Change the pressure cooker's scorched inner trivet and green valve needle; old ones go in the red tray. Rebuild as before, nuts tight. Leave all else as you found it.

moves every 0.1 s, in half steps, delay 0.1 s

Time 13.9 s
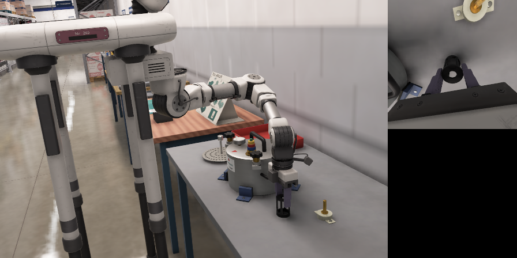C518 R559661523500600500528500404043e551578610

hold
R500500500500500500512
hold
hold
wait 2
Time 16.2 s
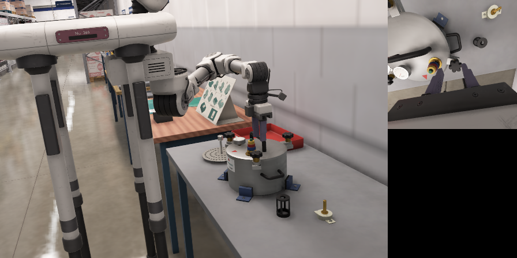C518 R545614560500600500528500404043e511558644

R474506565
R484506539
R495504517
R498502506
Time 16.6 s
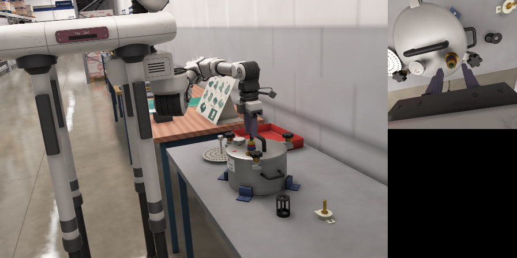C518 R541615570500600500528500404043e498561650

hold
hold
R500514500
R500530500
R500548500
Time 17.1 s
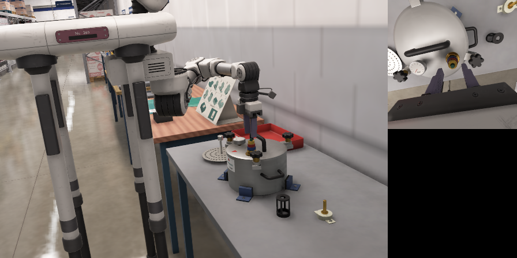C518 R541617570500600501528501404043e498562650

R500556500
R500550500
R500534500
R501516498
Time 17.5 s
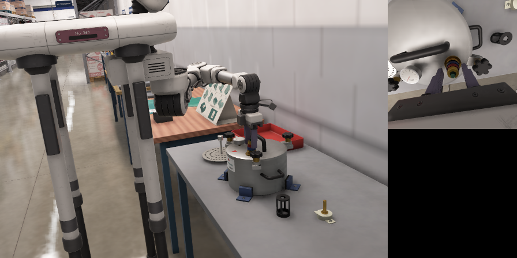C518 R541627570500600500528500404043e499566650

hold
R500500500
R499500502500500500460
R500500500500500500460
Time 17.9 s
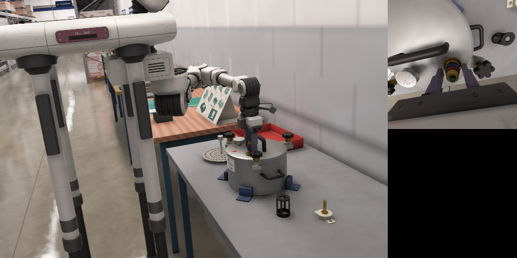C518 R541629570500600500528500404043e499567650

R500500500500500500460
hold
R500500500500500500463
hold
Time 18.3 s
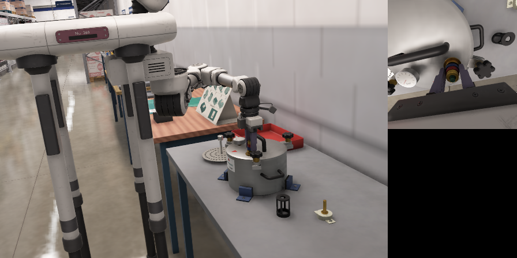C518 R541629570500600500528500404031e499567650

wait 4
R500492500
R500482500
R500464500
R500448500
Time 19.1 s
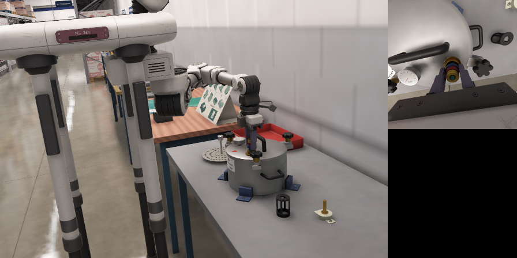C518 R541625570500600500528500404031e499565650

R500440500
R503440497
R512454487
R523472473
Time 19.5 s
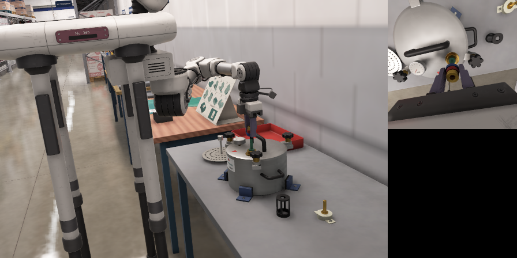C518 R542614570500600500528500404031e498561650

R535492460
R541508452
R544518449
R545524447
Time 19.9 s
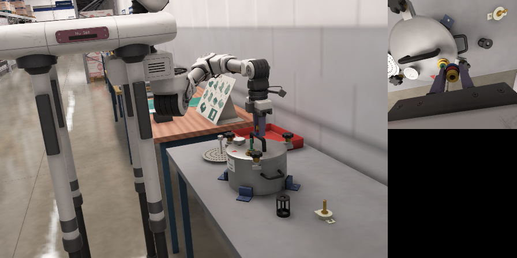C518 R549613561499600501528501404031e510557644

R544526449
R544528450
R542530450
R542532450
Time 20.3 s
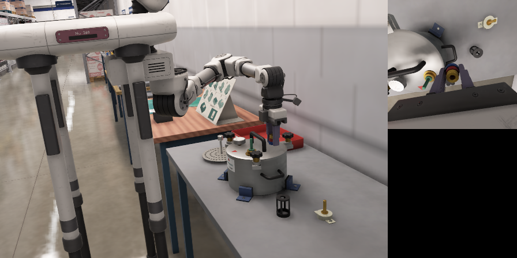C518 R560620548499600500528501404031e529559633

R542532450
R541534452
R541534452
R541534452
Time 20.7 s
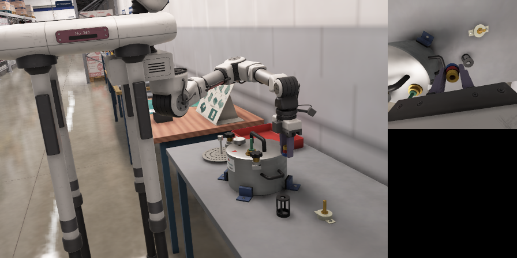C518 R568627539500600500528501404031e537561626

R541534452
R539536453
R539536453
R541536454
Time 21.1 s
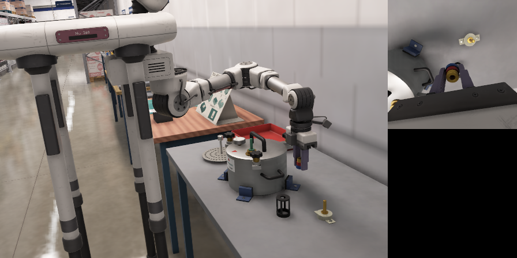C518 R577635528499600500528500404031e547566615

R541536454
R539536453
R535534458
R532530464501500498500
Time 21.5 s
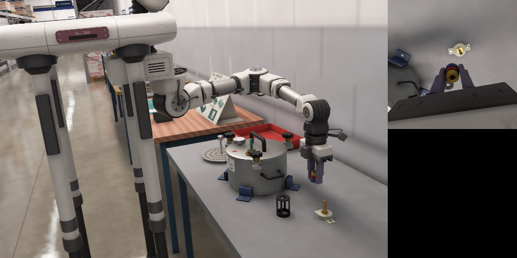C518 R585643518499600500528500404031e554571604

R523522473
R513512483
R506504493500500500500
hold
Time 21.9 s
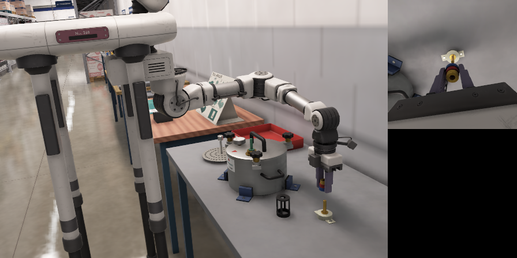C518 R590647513500600501528501404031e557574597

hold
R502510501
R502524499
R502538499
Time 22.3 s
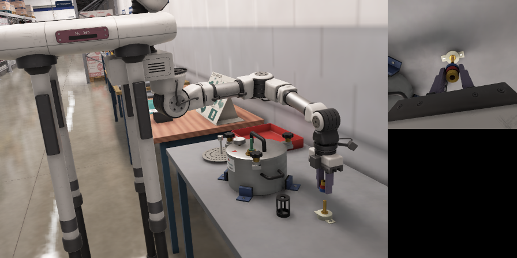C518 R590649513500600501528501404031e557575596

R502544501
R500536500
R500528500
R500528500
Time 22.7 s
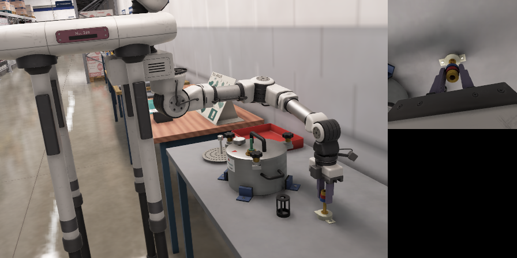C518 R590657513500600501528501404031e558579596

R500534500
R499538502
R499536502
R500528500
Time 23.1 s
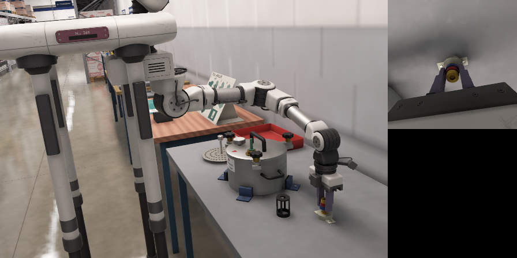C518 R590665513500600501528501404031e558583595

R500518500
R500510500
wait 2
R500506500
R500502500500500500513
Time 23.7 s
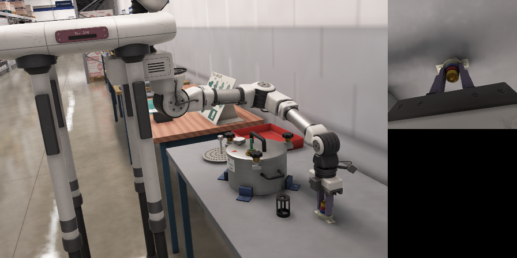C518 R590667513500600500528500404031e558584594

hold
hold
hold
hold
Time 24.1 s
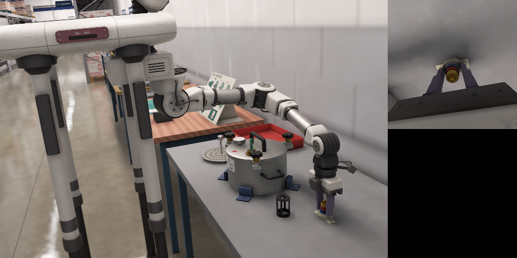C518 R590667513500600500528500404044e558584594

R500498500
hold
hold
hold
R500484500
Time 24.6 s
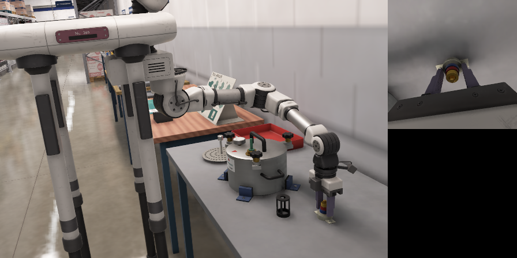C518 R590667513500600500528500404044e558584594

R500462500
R498434499
R495414503500502500508e497458516
R480406517500506500500
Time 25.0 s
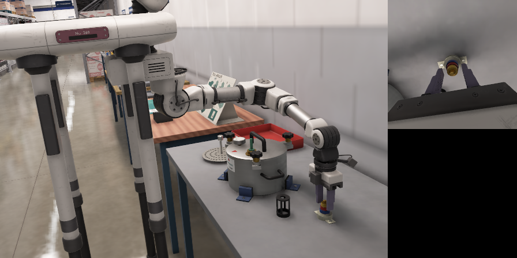C518 R590656513500600500527500404044e557577596

R459410532500512500500
R445418546500518500500
R437430552499520502500
R431438557499522502500
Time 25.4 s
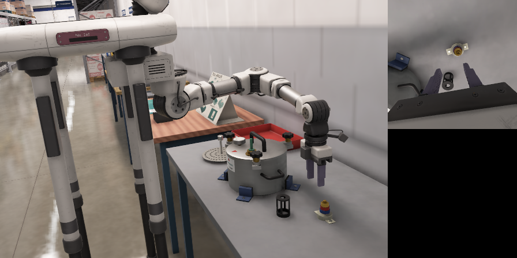C518 R581638521501600500517500402052e551567608

R428444560501524502500e455476568
R425448561501524502500e448476570
R425454563499524502500e440476568
R420460564500526500500e434484568
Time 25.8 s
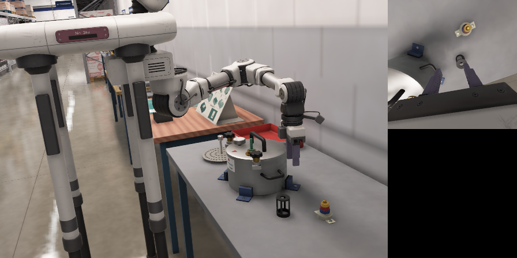C518 R565626534500600500500500400052e540561623

R420464566502526501500
R420476566501526502500
R425488561499524502500
R448506543499518502500
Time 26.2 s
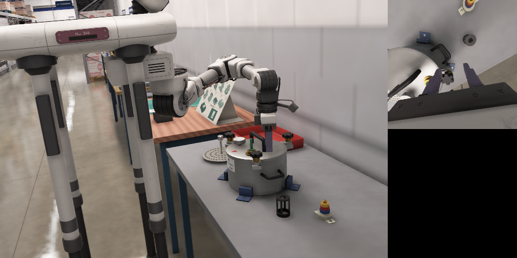C518 R550620546501600501484501401052e528560634

R470518524499510502500
R489516509
hold
R500502500
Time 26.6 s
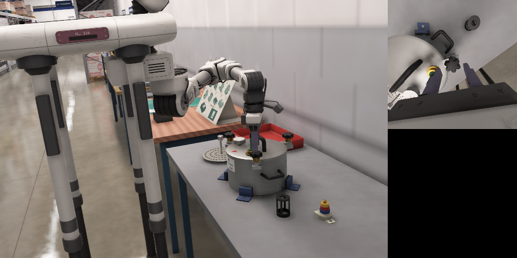C518 R543622553500600500475500403052e519562641

hold
R500502500
R500516500
R501530498
R501536498
